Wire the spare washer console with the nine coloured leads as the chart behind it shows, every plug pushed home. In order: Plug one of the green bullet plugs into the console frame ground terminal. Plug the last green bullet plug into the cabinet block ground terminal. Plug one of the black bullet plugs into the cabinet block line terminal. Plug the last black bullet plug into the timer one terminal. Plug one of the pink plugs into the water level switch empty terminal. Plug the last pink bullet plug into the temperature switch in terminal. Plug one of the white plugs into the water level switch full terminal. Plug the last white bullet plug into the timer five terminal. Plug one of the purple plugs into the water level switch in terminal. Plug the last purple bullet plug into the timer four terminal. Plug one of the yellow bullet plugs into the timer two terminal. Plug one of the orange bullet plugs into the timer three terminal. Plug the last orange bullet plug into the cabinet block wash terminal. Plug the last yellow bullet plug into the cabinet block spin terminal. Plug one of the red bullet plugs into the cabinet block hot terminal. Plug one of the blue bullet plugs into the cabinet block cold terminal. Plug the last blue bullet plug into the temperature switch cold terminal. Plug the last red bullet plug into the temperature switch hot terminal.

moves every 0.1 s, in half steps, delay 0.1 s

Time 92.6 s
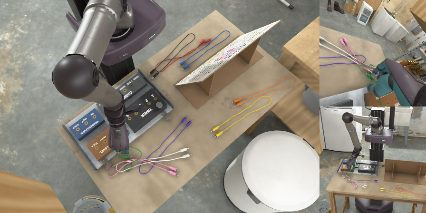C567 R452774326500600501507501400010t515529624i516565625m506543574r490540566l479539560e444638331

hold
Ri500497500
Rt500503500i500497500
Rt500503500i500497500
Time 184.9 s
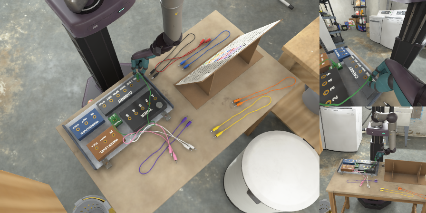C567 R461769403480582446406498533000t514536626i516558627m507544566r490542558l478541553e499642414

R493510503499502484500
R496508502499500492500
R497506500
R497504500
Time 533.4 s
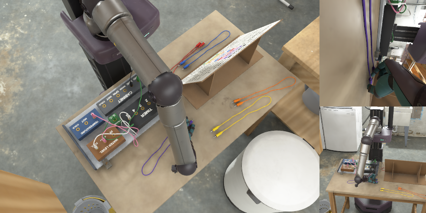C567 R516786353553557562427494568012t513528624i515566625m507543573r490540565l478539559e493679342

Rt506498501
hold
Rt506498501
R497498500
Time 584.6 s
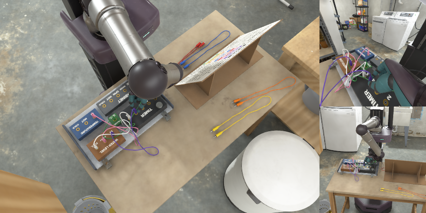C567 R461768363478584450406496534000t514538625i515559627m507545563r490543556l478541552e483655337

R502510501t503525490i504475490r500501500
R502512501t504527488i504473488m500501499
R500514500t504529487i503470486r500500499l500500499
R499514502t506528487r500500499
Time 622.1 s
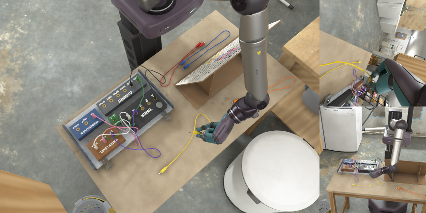C567 R521748331415550519489518402000t512536624i517557627m507545564r490543556l478542552e548638387

R363504541542494478500
R369512550538496473500
R380516555536498467500t503512497i501486496e396442463
R392516559531502463500t503510497i501488496r500500499e389448466
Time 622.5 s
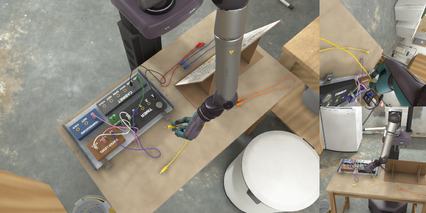C567 R498749338421554529496542410000t509536624i517556627m507545564r490543557l478542552e534627381

R407512562524504459500t504512497i502487496e385446475
R418506564520506455500t504515495i502487495m500500499
R432500565515508452500t505518494i502487495l501500499
R443496563510510451500t505520494i501486495
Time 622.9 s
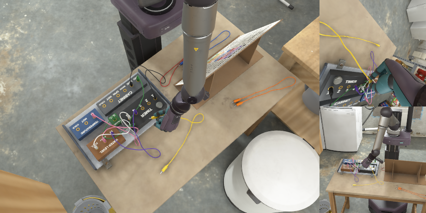C567 R483752348436566539506555417000t508534624i517553626m507545563r490543557l478542552e516618377

R453494560505510452500t507520494i502486495
R460494557502512452500t508520494
R467494553499514453500t509520494
R473496549496516453500t510519494
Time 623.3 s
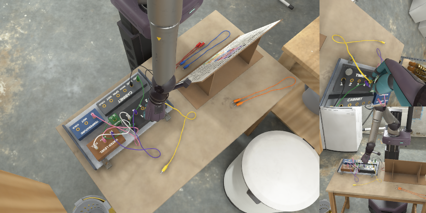C567 R477752358459579545517555418000t505536624i520551626m507545563r490543556l478542551e496610377

R478496545494518454500
R483496542491520454500
R488496538488520455500t512518495i499487495
R489496534484520457500
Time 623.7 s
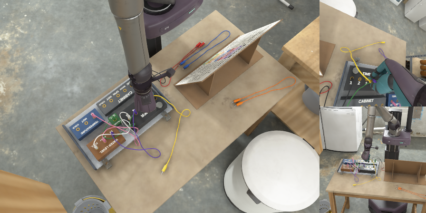C567 R474751366486589544522546414000t505537623i520552626m507545563r490543556l478542551e471606381

R491496530483522458500
R493496527482524460500t512517495i500487495e370526560
R493498524482524460500t512516496i500489496r500501499e378532561
R492498521479526461500t512515496i501490496e392536559
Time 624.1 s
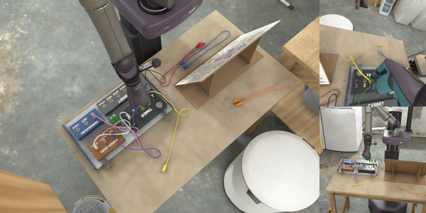C567 R474751370513593535520532408000t506536624i517553626m507545563r490543556l478542551e448609391

R492500519478526462500t509511498i501493498e403542554
R493502517477528464500t508513497i501492498e416544546
R492502514475528465500t506512497m500500501r500499501l500500501e436546528
R494504513474528467500t505514496e451548507
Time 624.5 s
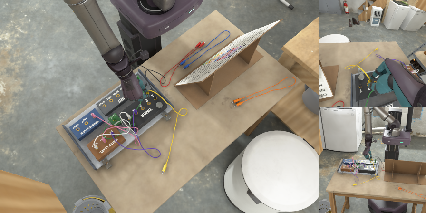C567 R473751372537591520511517402001t511534625i516555626m507545563r490544556l478542551e431615400

R493508510475528470500e459556493
R493514510475528473500e458568487
R493532507479522478500t502512497e462580471
R494554505488514486500e476590451
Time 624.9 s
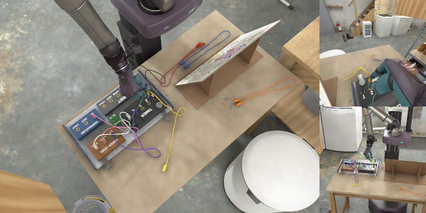C567 R472752373554584499496502400001t512535625i516556627m507545564r490543557l478542552e423624400

R496568502e484588450
R499564502
R502546501
R500524503
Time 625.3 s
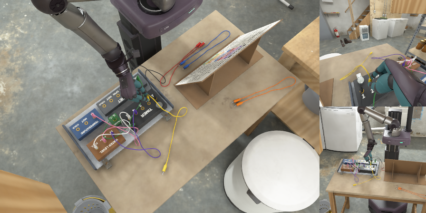C567 R472762373558582494492498400001t512535625i516556627m507545564r490543557l478542552e419638393

R502510501t501512496i502489496m500500501l501499501
hold
hold
hold
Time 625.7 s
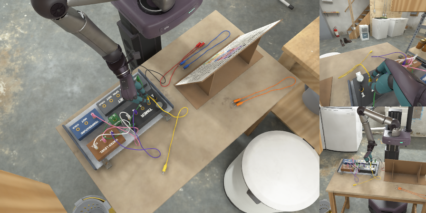C567 R472765373557582494492498400000t511535625i516556627m507545565r490543557l479541552e418642392

hold
hold
hold
R504500501
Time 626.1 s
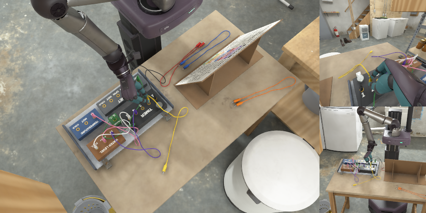C567 R472765373557582494492498400000t511535625i516556627m507545565r490543557l479541552e419642392

hold
hold
hold
hold
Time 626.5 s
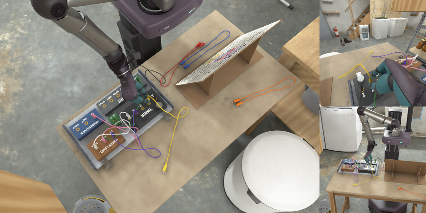C567 R472765373557582494492498400000t511535625i516556627m507545565r490543557l479541552e419642391

R503498500503500510500
R502500497507502517500
R502500497508502516500
R503504500
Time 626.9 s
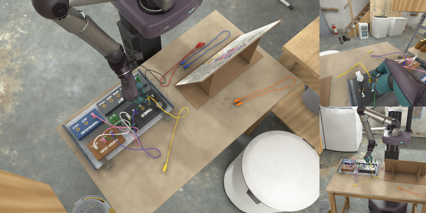C567 R472765373553585496492500400000t511535625i516556627m507545565r490543557l479541552e420640390

R502504501502500504500
hold
hold
hold
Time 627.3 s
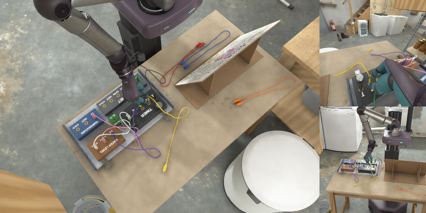C567 R472765373550586497492501400000t511535625i516556627m507545565r490543557l479541552e422639388

hold
R502504501
R502506501
hold
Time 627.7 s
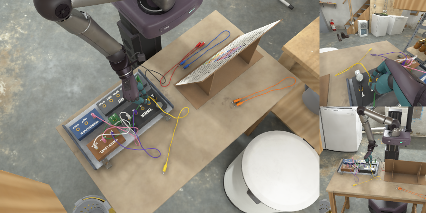C567 R472766373550586497492501400000t511535625i516556627m507545565r490543557l479541552e422639388

R500502500
hold
hold
hold
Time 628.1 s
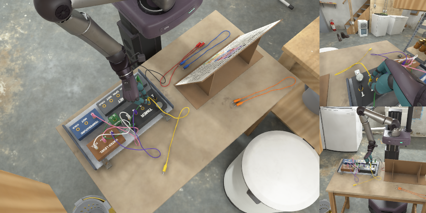C567 R472766373550586497492501400000t511535625i516556627m507545565r490543557l479541552e422640388

R502502501
R502504501
hold
hold
Rt502513496i502487496m500500499
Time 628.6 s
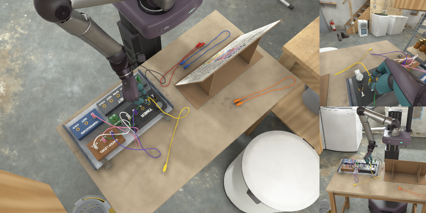C567 R472767373550586497492501400000t511535625i516556627m507545565r490543557l479541552e422641388

Rt502515495i502485495l500501499
Rt501516495i502484495
Rt501518494i502482494m500500499r499501499
Rt502519493i503481493
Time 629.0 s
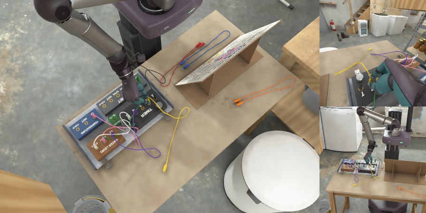C567 R472767373550586497492501400000t511536624i516556627m507545564r490542557l478542552e422641388

Ri504480493
Rt504519494
Rt506515495i500486494
R502500501t508504500i496497498r500500499
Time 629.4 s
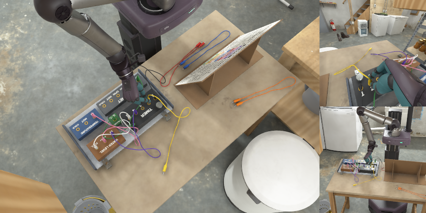C567 R472767373550586497492501400000t507544621i522545624m507545563r489543556l478542551e422641388

Rt507501501i498500500
Rt507504500i500498499
Rt508503500i499500500r500500501
Rt507501501i499502501m500500502r500499502l500499501
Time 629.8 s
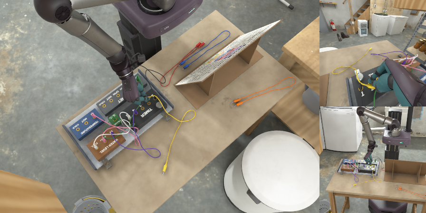C567 R472767373550586497492501400000t508547621i519542622m507545563r490543556l478542551e422641388

Rt507500501m500499503r500499503l501499503
Rt508498502i500504501m500499504r500499503l501499503
Rt507495503i499507503m500499505r500499504l501499503
Rm500500505r500499504l500499504
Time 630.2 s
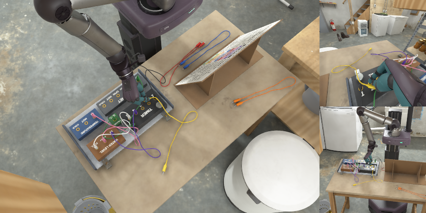C567 R472767373550586497492501400000t508547621i518543623m507544566r490542559l479541554e422641388

Rt506495502i499508503m500500505r500499504l500499504
Ri500507503r500499504
Rm500500503l501500502
Rt505495502
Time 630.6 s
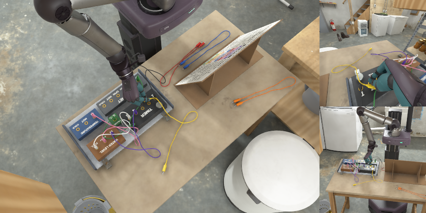C567 R472767373550586497492501400000t508546622i518545624m507544572r490541564l478539558e422641388

hold
Ri501506502
hold
Rt504495501
